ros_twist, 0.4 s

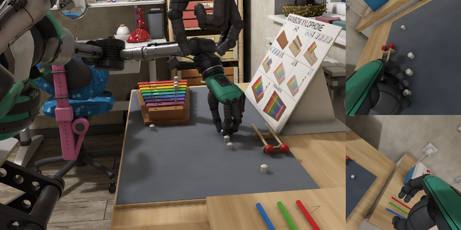R 505 -261 299, 0 0 -100, 100 0 0, 36, tips 15 21 124, 24 73 125, 6 72 125, -10 40 66, -21 39 60. L 590 138 26, 0 -1 -100, -50 87 0, 16, tips 16 -33 123, 24 -64 125, 6 -64 124, -10 -40 65, -21 -39 59. Camera 434 -939 403, 3 96 -29, 100 -4 -5

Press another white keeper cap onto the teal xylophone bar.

right_twist: {linear: {x: 0.000, y: 0.000, z: 0.000}, angular: {x: 0.00, y: 0.00, z: 0.00}}
right_gripper: {position: 0.036}
right_thumb: {thumb_x: 0.000, thumb_y: 0.000, thumb_z: 0.000}
right_index: {index_x: 0.000, index_y: 0.000, index_z: 0.000}
right_middle: {middle_x: 0.000, middle_y: 0.000, middle_z: 0.000}
right_ring: {ring_x: 0.000, ring_y: 0.000, ring_z: 0.000}
right_little: {little_x: 0.000, little_y: 0.000, little_z: 0.000}
left_twist: {linear: {x: 0.000, y: 0.000, z: 0.000}, angular: {x: 0.00, y: 0.00, z: 0.00}}
left_gripper: {position: 0.012}
left_thumb: {thumb_x: 0.001, thumb_y: -0.012, thumb_z: 0.000}
left_index: {index_x: -0.001, index_y: 0.012, index_z: 0.001}
left_middle: {middle_x: -0.002, middle_y: 0.013, middle_z: 0.001}
left_ring: {ring_x: 0.000, ring_y: -0.001, ring_z: 0.001}
left_little: {little_x: 0.000, little_y: -0.001, little_z: 0.001}
